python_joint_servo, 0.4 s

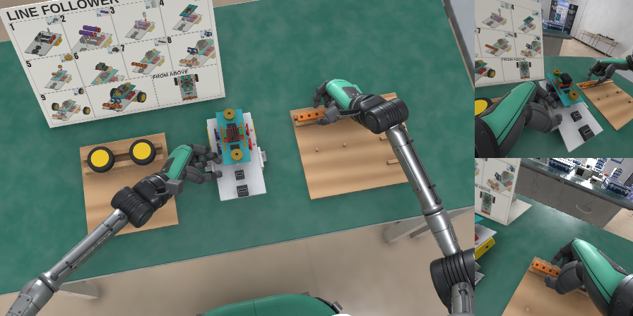R joints 31 30 -19 88 42 -64 22, 589 -206 50, -2 34 -94, 100 0 -2, 14, tips 15 26 124, 16 66 125, 7 43 73, -10 41 65, -21 40 59. L joints 61 55 -83 105 68 -17 60, 494 47 77, -9 -75 -66, -99 12 0, 5, tips 16 -32 124, 15 -61 125, 6 -44 74, -10 -40 66, -21 -39 59. Torso joints 292. Base. Camera 171 58 1136, 30 -5 -95, -18 -98 0
right.servo_j([0.536, 0.525, -0.338, 1.532, 0.740, -1.115, 0.383])
right.gripper.move(0.014)
right.move_thumb(0.015, 0.026, 0.124)
right.move_index(0.016, 0.066, 0.125)
right.move_middle(0.007, 0.043, 0.073)
right.move_ring(-0.010, 0.041, 0.065)
right.move_little(-0.021, 0.040, 0.059)
left.servo_j([1.059, 0.961, -1.448, 1.824, 1.179, -0.292, 1.051])
left.gripper.move(0.005)
left.move_thumb(0.016, -0.032, 0.124)
left.move_index(0.015, -0.061, 0.125)
left.move_middle(0.006, -0.044, 0.074)
left.move_ring(-0.010, -0.040, 0.066)
left.move_little(-0.021, -0.039, 0.059)
torso.move(0.292)
base.move(0.000, 0.000, 0.000)

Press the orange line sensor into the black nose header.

right.servo_j([0.521, 0.511, -0.342, 1.495, 0.737, -1.064, 0.360])
right.gripper.move(0.017)
right.move_thumb(0.014, 0.024, 0.124)
right.move_index(0.015, 0.068, 0.125)
right.move_middle(0.006, 0.043, 0.074)
right.move_ring(-0.010, 0.040, 0.066)
right.move_little(-0.021, 0.039, 0.060)
left.servo_j([1.052, 0.953, -1.454, 1.812, 1.169, -0.291, 1.049])
left.gripper.move(0.006)
left.move_thumb(0.007, -0.031, 0.124)
left.move_ring(-0.010, -0.040, 0.067)
